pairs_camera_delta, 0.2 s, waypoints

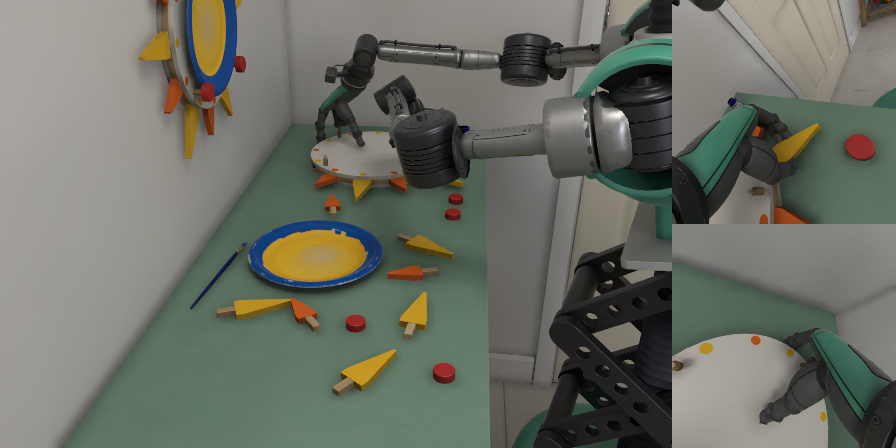R 11 -190 1604, 18 92 34, -75 -9 66, 96, tips 16 -12 123, 24 106 124, 7 106 125, -10 40 66, -21 39 60. L 213 -105 1457, 6 87 48, -77 35 -54, 29, tips 15 -23 124, 23 -67 125, 6 -68 125, -10 -43 56, -22 -41 51. Base. Camera 603, -3 -89 -46

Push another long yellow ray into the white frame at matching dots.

R: position x=+3 y=+1 z=-2 rotation rx=+0.1 ry=-0.8 rz=-0.3 thumb thumb_x=+0 thumb_y=+1 thumb_z=+1 index index_x=+0 index_y=+0 index_z=+0 middle middle_x=+0 middle_y=-1 middle_z=+0 ring ring_x=+0 ring_y=+0 ring_z=-1 little little_x=+0 little_y=+0 little_z=+0 | L: position x=-2 y=+0 z=+2 rotation rx=+0.1 ry=+0.1 rz=+0.0 grip=-14 thumb thumb_x=+0 thumb_y=-16 thumb_z=-4 index index_x=+0 index_y=+6 index_z=-2 middle middle_x=+0 middle_y=+8 middle_z=-2 ring ring_x=+0 ring_y=+0 ring_z=+0 little little_x=+1 little_y=+1 little_z=+1 | base forward=+0 left=+0 turn_left=+0.0
